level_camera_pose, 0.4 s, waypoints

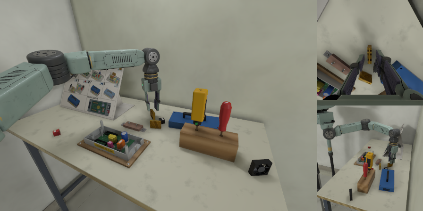R -39 318 652, 0 100 0, 94 0 33, 30. Base. Camera 1182, -1 43 90, 100 3 0
R490579413500600500594500533030 B500500500

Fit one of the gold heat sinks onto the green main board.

R490583413500600500594500533030
